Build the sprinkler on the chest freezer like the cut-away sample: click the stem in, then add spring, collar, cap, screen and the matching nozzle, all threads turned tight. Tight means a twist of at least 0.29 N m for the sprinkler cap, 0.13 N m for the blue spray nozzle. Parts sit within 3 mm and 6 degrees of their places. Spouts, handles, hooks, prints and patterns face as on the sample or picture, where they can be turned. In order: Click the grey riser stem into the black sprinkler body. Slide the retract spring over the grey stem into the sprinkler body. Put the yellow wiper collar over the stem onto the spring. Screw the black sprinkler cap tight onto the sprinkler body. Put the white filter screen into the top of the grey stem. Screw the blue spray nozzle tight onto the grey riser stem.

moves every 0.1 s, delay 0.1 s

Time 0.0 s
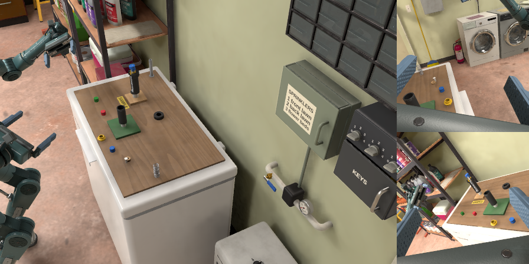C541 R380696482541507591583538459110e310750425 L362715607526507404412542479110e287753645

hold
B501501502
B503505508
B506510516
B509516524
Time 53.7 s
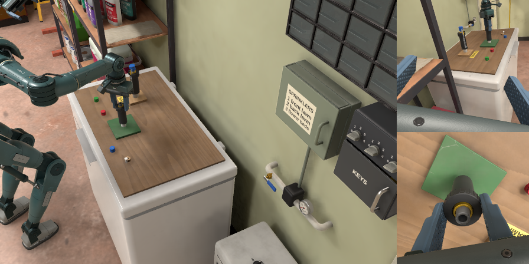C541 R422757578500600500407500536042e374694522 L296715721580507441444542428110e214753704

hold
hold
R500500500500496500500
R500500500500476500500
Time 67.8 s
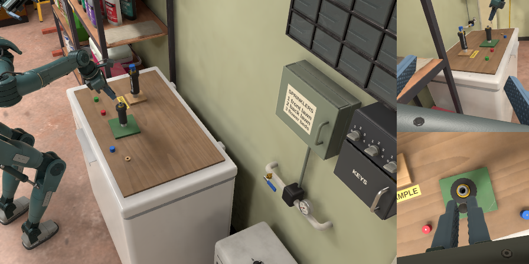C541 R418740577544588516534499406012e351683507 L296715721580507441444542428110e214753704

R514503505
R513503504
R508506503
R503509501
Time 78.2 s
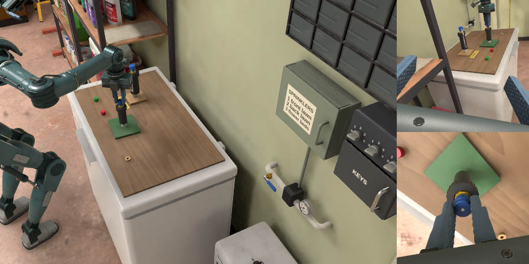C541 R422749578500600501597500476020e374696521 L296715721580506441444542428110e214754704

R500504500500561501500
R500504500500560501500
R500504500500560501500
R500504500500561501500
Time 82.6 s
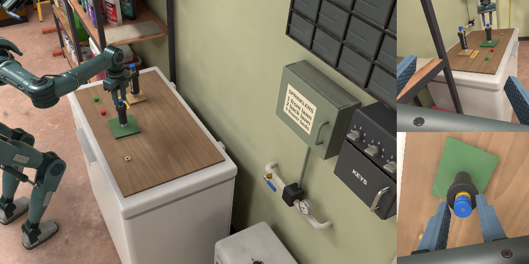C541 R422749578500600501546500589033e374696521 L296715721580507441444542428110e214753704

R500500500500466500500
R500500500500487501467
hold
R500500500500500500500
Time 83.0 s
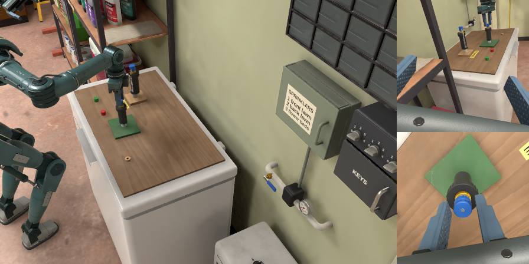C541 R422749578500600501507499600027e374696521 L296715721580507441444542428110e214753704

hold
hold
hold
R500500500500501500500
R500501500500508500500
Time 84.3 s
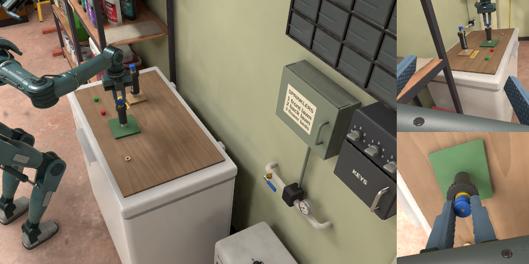C541 R422749578500600501597500524020e373696521 L296715721580507441444542428110e214753704

R500502500500561501500
R500502500499561501500
R500502500500561501500
R500502500500561501500
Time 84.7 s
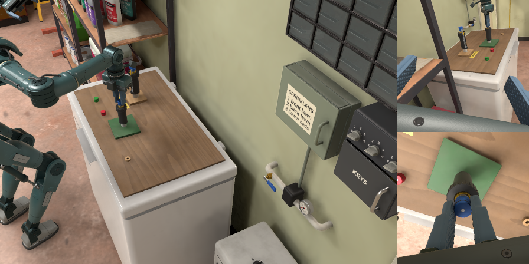C541 R422749578501600501580500441020e373695521 L296715721580507441444542428110e214753704

R500502500500561501500
R500502500500561501500e501503500
R499502500500561501500
R499502500501561501500
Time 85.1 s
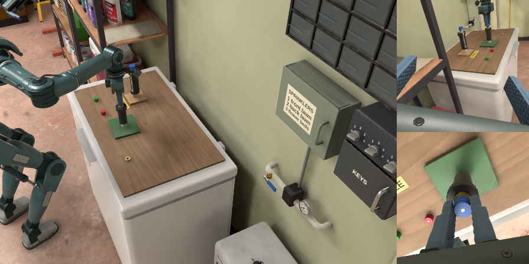C541 R422749578501600500505500400020e374696521 L296716721580507441444542428110e214753704

R500502500501561501500
R500502500501561501500
R500502500501562500500
R500502501501562500500
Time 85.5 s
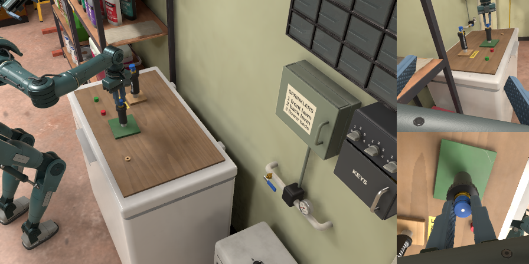C541 R422749578500600500426500433020e374696521 L296715721580507441444542428110e214753704

R500502501501561500500
R500502501500561500500
R500502500500557500500
R500502500500536500500e500502499
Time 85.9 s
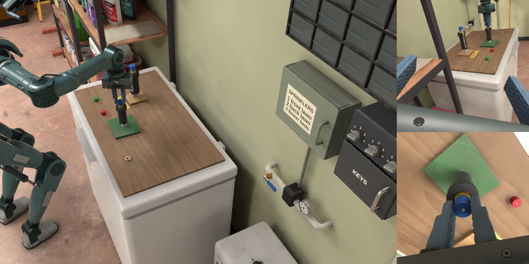C541 R422749578500600500401500515020e374695522 L296715721580507441444542428110e214753704

R500502500500514500500
hold
hold
R500502500500500500513
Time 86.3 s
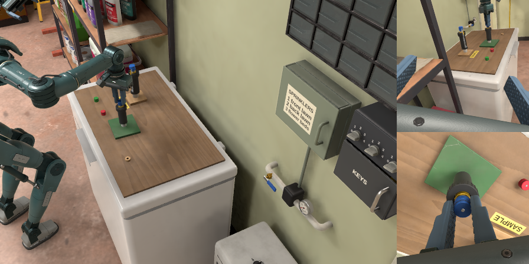C541 R422749578500600500407499536020e374696521 L296715721580507441444542428110e214753704

hold
R500501500
R500499500
R500499500500496500500
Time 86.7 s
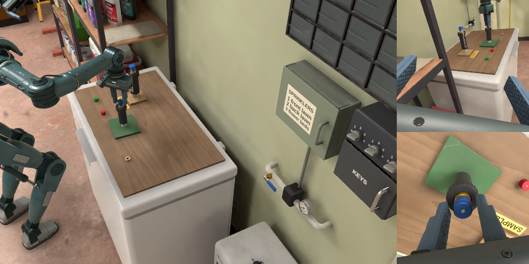C541 R422750578499600500407499536033e374696521 L296715721580507441444542428110e214753704

R500500500501475500500
R500500500501453500500
R500500500500442499500
R500500500500441499500
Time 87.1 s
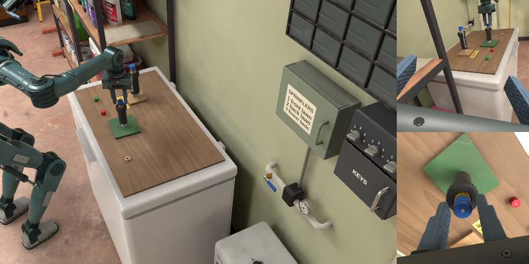C541 R422750578499600501400500492033e373695521 L296715721580507441444542428110e214753704

R500500500500440500500
R500500500500440500500
R500500500500440500500
R500499500501440500500
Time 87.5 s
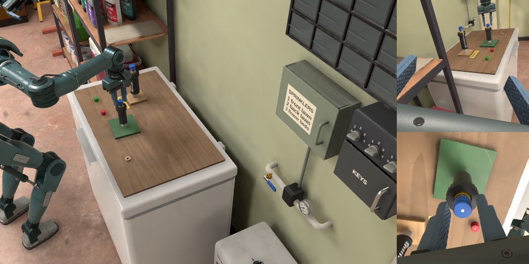C541 R422750578500600501442500419033e374695521 L296715721580507441444542428110e214753704

R500500500501440500500e501503500
R500500500500440499500
R501500500500439499500
R500500500500440500500
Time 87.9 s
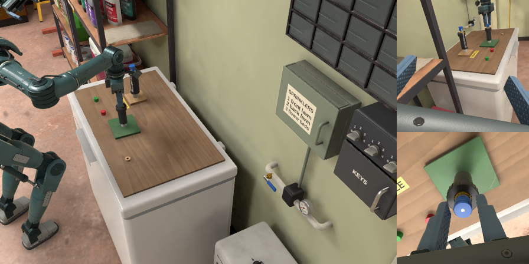C541 R422749578500600501525501403033e374696521 L296715721580507441444542428110e214754704

R500500500501440500500
R500500500501440500500
R500500500500440500500
R500500500500440500500
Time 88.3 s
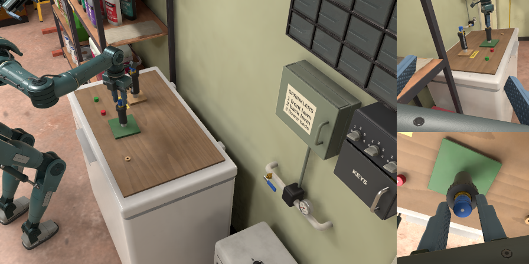C541 R422749578500600501590501457033e373696521 L296715721580507441444542428110e214753704

R500500500500440500500
R500500500501440499500
R500500500501439499500
R500499500500440500500
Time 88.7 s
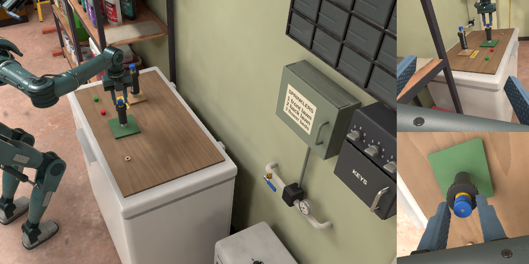C541 R422750578500600501591499542033e373695521 L296715721580507441444542428110e214753704

R500499500500440500500e502503501
R500500500500444500500
R500500500500464500500
R500501500500486500467
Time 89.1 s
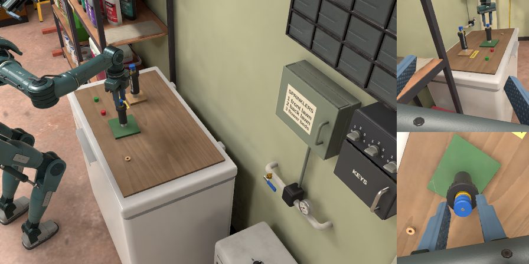C541 R422749578500600501529499596033e374696521 L296715721580507441444542428110e214753704

hold
R500500500
hold
R500500500500501500500
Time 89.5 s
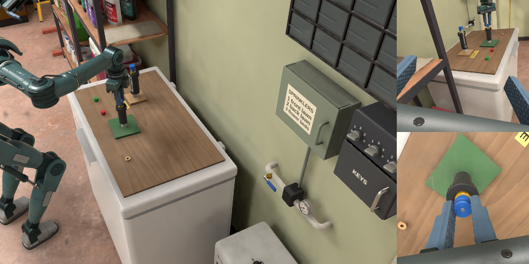C541 R422749578500600501527499596020e374696521 L296715721580507441444542428110e214753704

R500501500500508500500
R500501500500518500500
R500502500500534500500
R500502500500549500500
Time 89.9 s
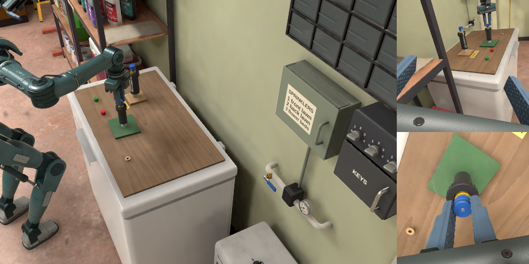C541 R422749578500600501544499590020e374696521 L296715721580507441444542428110e214753704

R500502500500557500500
R500502500500558501500
R500502500500558501500
R500502500500559501500
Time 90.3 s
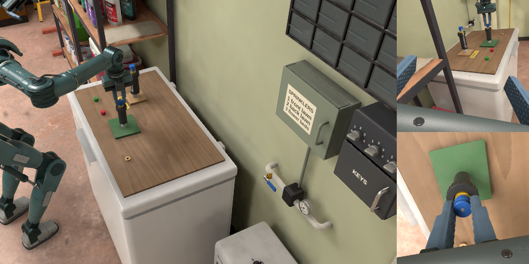C541 R422749578500600501595499530020e373695521 L296715721580507441444542428110e214753704

R500502500500559501500e501503500
R500502500500558501500
R500502500500558501500
R500502500500559501500
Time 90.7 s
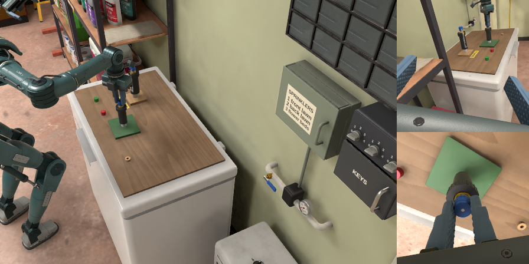C541 R422750578501600501586500449020e373696521 L296715721580507441444542428110e214754704

R500502500500559501500
R500502500500559501500
R500502500501558501500
R500502500501558501500
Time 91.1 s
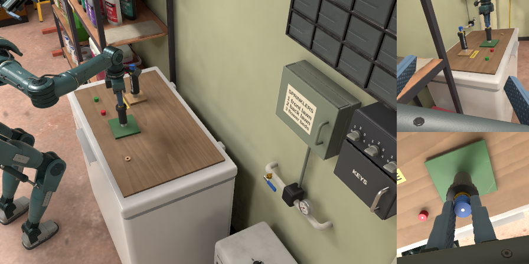C541 R422750578501600500518500402020e374696521 L296715721580507441444542428110e214753704

R500502500501559501500
R500502500501559501500
R500502500501558501500
R500502500501558501500e500502499
